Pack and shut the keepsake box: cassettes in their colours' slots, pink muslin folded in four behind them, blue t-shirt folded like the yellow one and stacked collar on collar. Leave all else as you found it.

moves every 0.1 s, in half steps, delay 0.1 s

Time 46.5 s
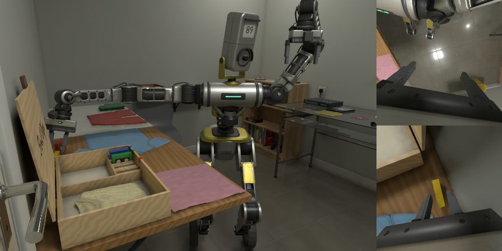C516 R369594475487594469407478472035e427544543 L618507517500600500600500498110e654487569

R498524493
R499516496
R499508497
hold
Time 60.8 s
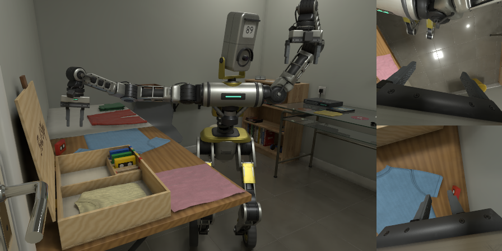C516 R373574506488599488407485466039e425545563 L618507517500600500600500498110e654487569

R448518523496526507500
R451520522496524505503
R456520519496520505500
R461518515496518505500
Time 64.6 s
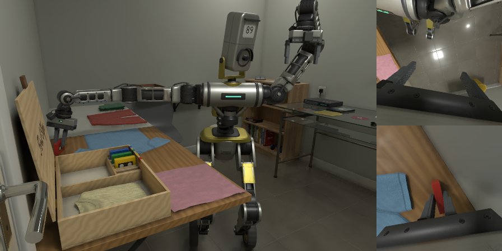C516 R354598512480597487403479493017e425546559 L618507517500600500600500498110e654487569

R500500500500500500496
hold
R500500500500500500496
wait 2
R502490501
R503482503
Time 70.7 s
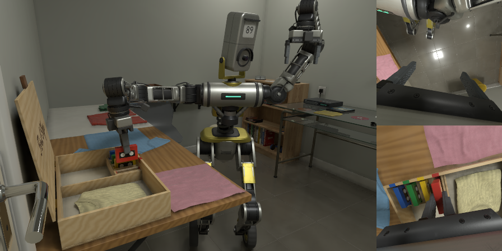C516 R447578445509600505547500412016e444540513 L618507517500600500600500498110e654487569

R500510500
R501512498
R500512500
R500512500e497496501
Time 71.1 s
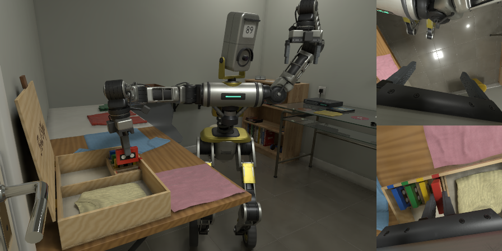C516 R447581445509600505546500411016e444541513 L618507517500600500600500498110e654487569

R500510500
R500510500
R499512502
R500512500
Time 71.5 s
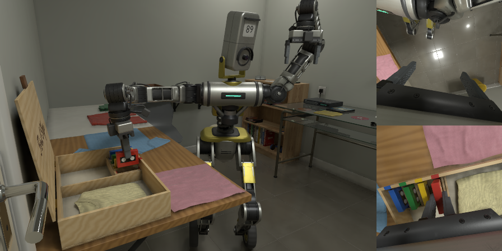C516 R447583445509599505546500411016e443541514 L618507517500600500600500498110e654486569

R500510500
R500510500
R500510500
R500512500
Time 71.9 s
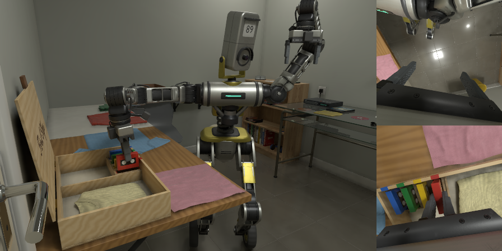C516 R447586445509599505546500411016e443542514 L618507517500600500600500498110e654486569

R500512500
R500510500
R500510500
R500510500
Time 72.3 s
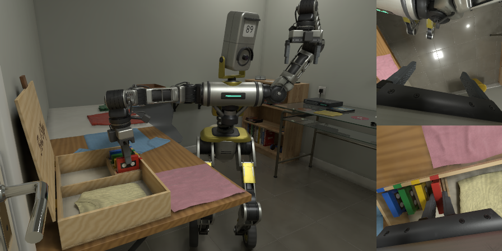C516 R447588445509599505546500411016e443543514 L618507517500600500600500498110e654486569

R500510500
R500512500
R500512500
R500510500
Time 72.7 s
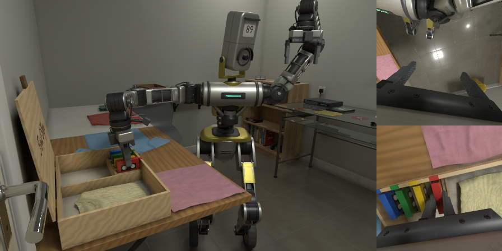C516 R447591445509599505546500411016e443544514 L618507517500600500600500498110e654486569

R500510500
R500510500
R500508500
R500506500
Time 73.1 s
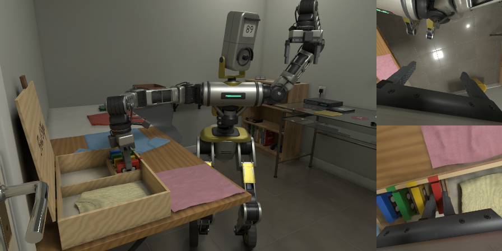C516 R447593445509599505546500411016e443544515 L618507517500600500600500498110e654486569

hold
hold
R500500500
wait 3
R500500500500500500510
R500500500500500500508
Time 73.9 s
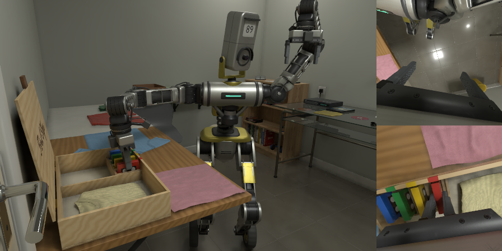C516 R448593445509599505546500411026e443544515 L618507517500600500600500498110e654486569

hold
hold
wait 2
R498492499
R498480499
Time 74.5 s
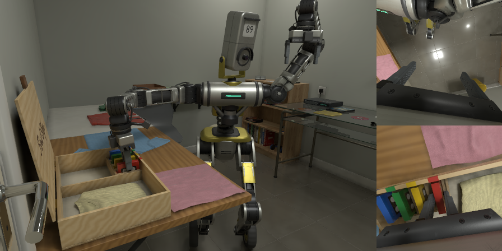C516 R447592445509599505546500411024e443544514 L618507517500600500600500498110e654486569

R500464500
R501452503500498500503
R505440510499494504500
R512434521496490507500
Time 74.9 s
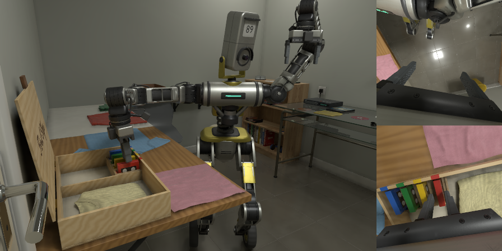C516 R448580447507600504549500413027e443540515 L618507517500600500600500498110e654486569

R522434535495486509500
R534438545496486507503
R541448541496486507500
R546458534496484505500
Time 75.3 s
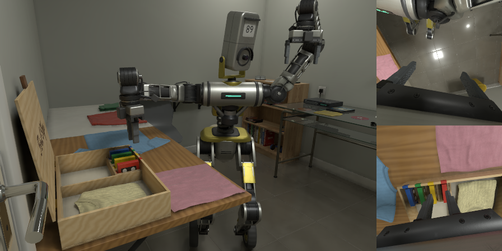C516 R455568455501600500557500418030e438536521 L618507517500600500600500498110e654486569

R551464529497480503500e496476511
R554468528497480503500e499470510
R556470527497480503500e502470507
R560472528499478502503e506472502
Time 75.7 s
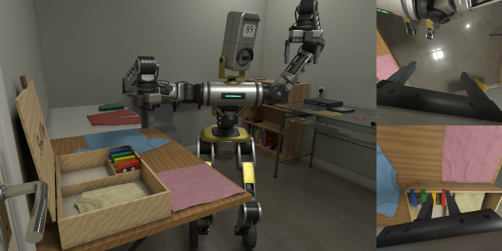C516 R466561461498600497569499428030e438531523 L618507517500600500600500498110e654486569

R564474529499478502500e507478498
R567478533497480501500e509474499
R571480534497480501500e509476497
R573484534497480503500e514480490
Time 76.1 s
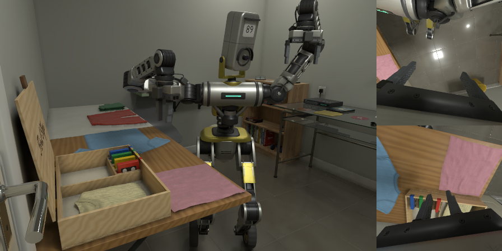C516 R483555469496600495581500442033e440525523 L618507517500600500600500498110e654486569

R568490531497482501500
R556494527497484501500
R544496521500488500500
R531498514500492500500
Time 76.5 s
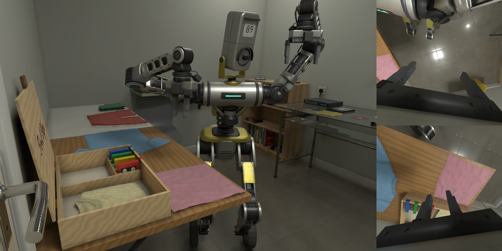C516 R494554474496600493587500450033e443523520 L618507517500600500600500498110e654486569

R516500508
hold
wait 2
B500500502
B502500510
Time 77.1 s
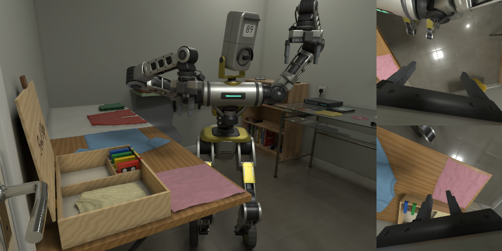C516 R496554475496600493587500451033e444522519 L618507517500600500600500498110e654486570

B503500520
R503502499 B505500531
B507500541
L502500501 B508500549
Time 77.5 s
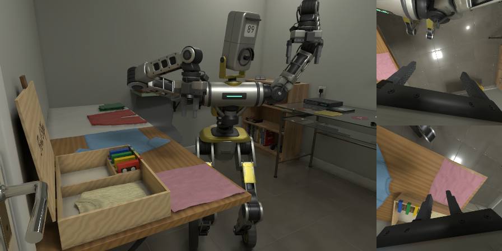C516 R506554468497600492591500459033e449522507 L623507521500600500600500507110e654486576

B509501557
B510501564
R503500499 B511501570
B512501573
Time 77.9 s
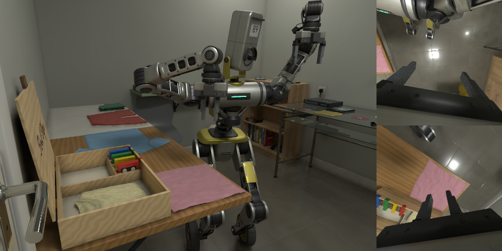C516 R524554458498600492597500475033e465522484 L632507529500600500597500523110e653486591

B512501576
R500500500500498500500 B512501577
L499500502 B512501577
B512500575
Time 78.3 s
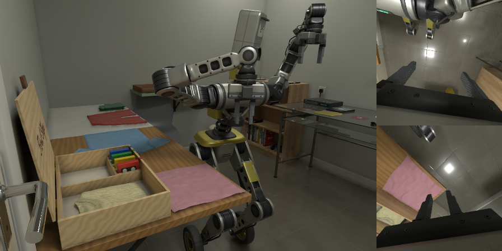C516 R553554448500600492600500499033e489522460 L641507543500600500589500545110e647486609

B512500572
B511501568
B510501562
B509501554
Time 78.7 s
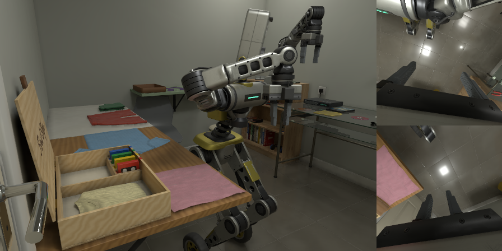C516 R582554446502600492598500521033e515522443 L646507558500600500577500564110e638486622

B507500546
L501500498 B505500537
R498498499 B504500527
B503500517
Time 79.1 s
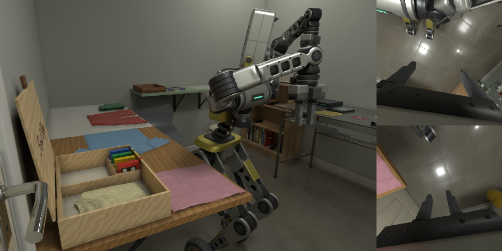C516 R598554447503600492594500534033e531522437 L647507567500600500568500573110e632486629

R498500499500502500500 L501500498
B506500501
B517500499
B530500500
